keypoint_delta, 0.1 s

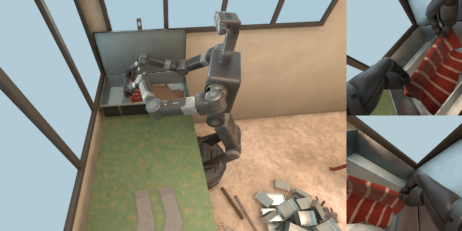R -355 977 1215, -16 99 0, -99 -16 3, 0, tips 16 40 125, 22 50 126, 7 50 126, -13 47 122, -27 49 110. L -331 978 1021, -15 99 5, 96 16 -25, 0, tips 20 -42 125, 22 -55 127, 8 -51 125, -13 -47 122, -27 -49 110. Base. Camera 1933, 0 77 64, 100 0 0

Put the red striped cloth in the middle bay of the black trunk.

R487516498497499501497499501t505541477i496477489m498488493r500500500l500500500 L486516498498499499498498499t501458476i496527487m497512493r500499500l500500500 B500500500
